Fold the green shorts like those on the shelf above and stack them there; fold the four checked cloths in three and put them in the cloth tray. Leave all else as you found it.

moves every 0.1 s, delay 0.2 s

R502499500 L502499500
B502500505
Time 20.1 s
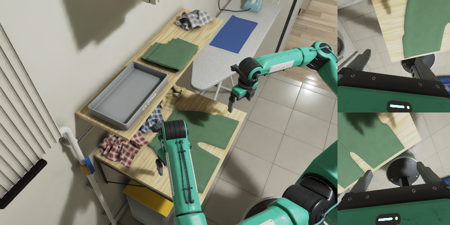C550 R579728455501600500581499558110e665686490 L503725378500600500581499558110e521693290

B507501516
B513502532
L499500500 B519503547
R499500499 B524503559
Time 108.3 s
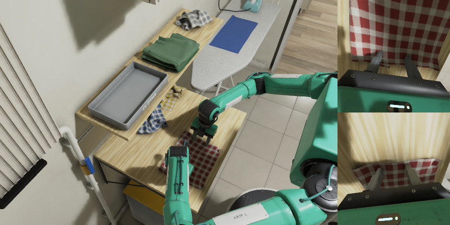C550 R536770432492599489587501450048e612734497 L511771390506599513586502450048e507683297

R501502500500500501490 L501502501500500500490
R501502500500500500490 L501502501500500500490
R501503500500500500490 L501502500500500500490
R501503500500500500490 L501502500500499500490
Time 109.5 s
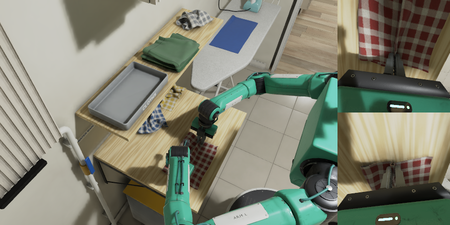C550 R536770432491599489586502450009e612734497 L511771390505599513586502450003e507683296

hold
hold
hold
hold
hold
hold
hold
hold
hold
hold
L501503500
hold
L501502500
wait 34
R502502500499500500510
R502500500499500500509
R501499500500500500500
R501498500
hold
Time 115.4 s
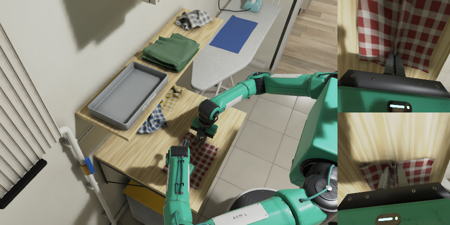C550 R536770432491599489587502450010e612734497 L511771390505599513586502450003e508683296

R501500500500500500495
hold
hold
hold
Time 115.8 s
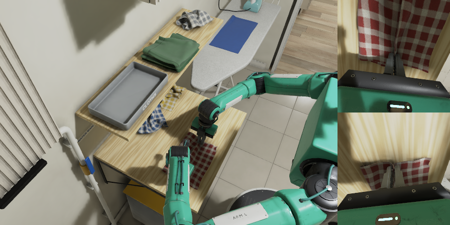C550 R536770432491599489587502450007e612734497 L511771390505599513586502450003e508683296

hold
R501497501 L501499500
R501493501500500501500 L501496500
R501489500 L500490500
R501486500501500501500 L501485500501500501500
R501484500 L502483500
R501484500500500501500 L502484500501500501500
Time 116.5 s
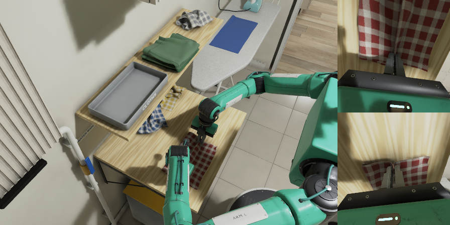C550 R536767432491599489587503450007e611732497 L510768390505599513587502450003e508682295

R501484501500500501500 L501484500
R501485501501500501500 L501484500500500501500
R501488501501500501500 L501487500500500501500
R501491500 L501491500
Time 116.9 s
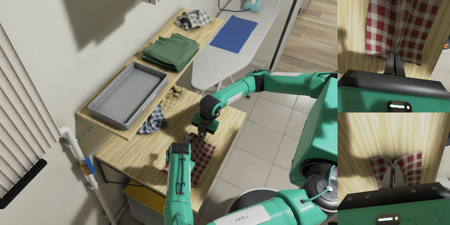C550 R536760433489599490586504450007e609729498 L511761390504599514587504450003e508679293

L501494500
R502498500
hold
hold
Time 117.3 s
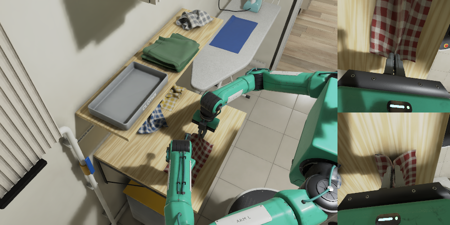C550 R536758433489599491586505450007e609728498 L511758390503599514586505450003e509678293

hold
R501496500500500501500 L501496500501500501500
R501492500501500502500 L501491500501500502500
R501486501502500503500e498496501 L501486500501500503500e501492499
R501483501502500503500 L502482501502500503500
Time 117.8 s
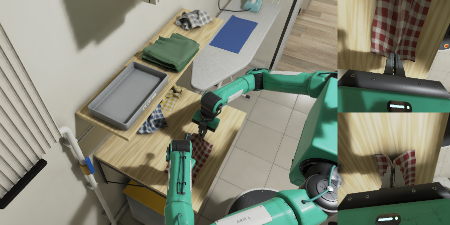C550 R536756432488599491586506450007e608728499 L511757390502599515586506450003e509678292

R500478501502500504500 L501477501502500504500
R500474501502500505500e493482506 L501474501502500505500
R500472501503500505500e493474511 L501472500503500505500
R500473501503500505500e493474510 L501472500503500505500
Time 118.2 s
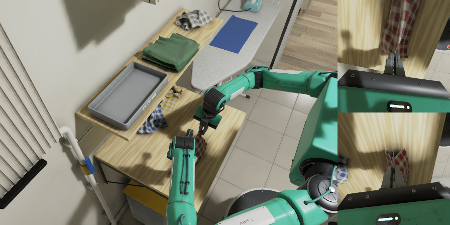C550 R535746433481598495586514451007e607723500 L511747390495598519586514450003e510674290

R500473501503500505500e493474509 L500471501503500506500
R500472501503500506500e494472509 L500471501503500507500
R499471501504500508500e495474508 L500471501504500508500
R499471501505500509500 L500472501505500509500
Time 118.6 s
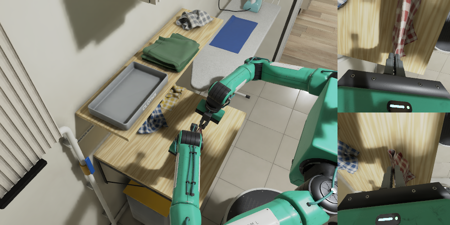C550 R535735433473596499584523451007e604712504 L510735390487596524584524451003e512669286

R498472501505500510500 L499471501505500509500
R498471500505500510500 L498471500505500510500
R498471501506500510500e495476503 L497471501506500510500e506490492
R497471501506501510500e495468505 L497472501506500510500
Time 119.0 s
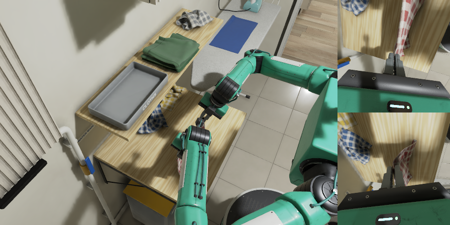C550 R534723433460591507580539454007e602704506 L509723391474591531580539454003e514666282

R498475501505501508500e497473505 L497475500505500509500
R498479501504500507500 L498479500504500507500
R498484500503500505500 L498484501503500505500
R499489500502500504500 L499488501502500504500
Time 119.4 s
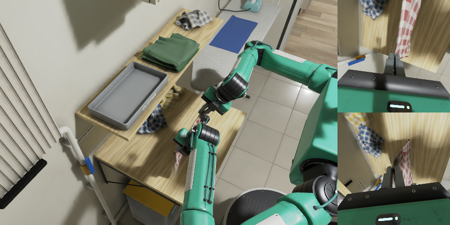C550 R532714434450586513575550456007e600693507 L508714391464586537575550457003e516663278

R501494501
R502497501
hold
hold
